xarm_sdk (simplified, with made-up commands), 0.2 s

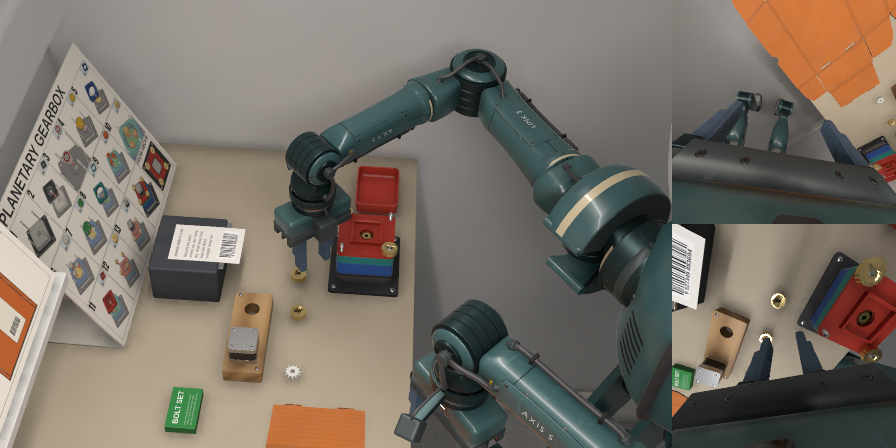R 315 -528 93, 0 0 -100, -100 -3 0, 33. L 410 -73 246, 0 0 -100, 0 -100 0, 110. Base. Camera 877 372 1268, -39 -58 -72, -84 54 2
right.set_servo_cartesian([314.8, -527.8, 92.7, 179.9, 0.2, -88.2])
right.set_gripper_position(256)
left.set_servo_cartesian([409.9, -73.4, 246.5, 180.0, 0.1, 0.0])
left.set_gripper_position(850)
base.move(0.0, 0.0, 0.0)

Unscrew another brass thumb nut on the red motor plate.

right.set_servo_cartesian([287.1, -546.0, 112.7, 179.7, -0.3, -115.7])
left.set_servo_cartesian([409.9, -73.3, 246.5, 180.0, 0.0, 0.1])
base.move(0.1, -0.1, 0.0)
